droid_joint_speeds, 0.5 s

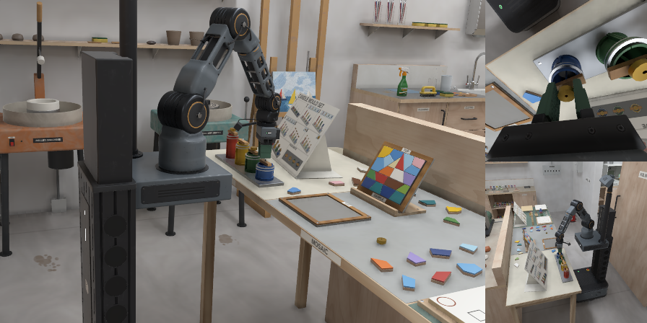R joints -25 30 115 0 35 -138, 429 175 955, -1 0 -100, 28 96 -1, 24. Torso joints 583. Base. Camera -442 -1441 1426, 42 87 -27, 90 -42 5

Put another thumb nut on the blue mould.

[0.01, 0.07, -0.04, 0.00, -0.03, -0.01, 0.86, 0.000, 0.000, 0.000, 0.000]
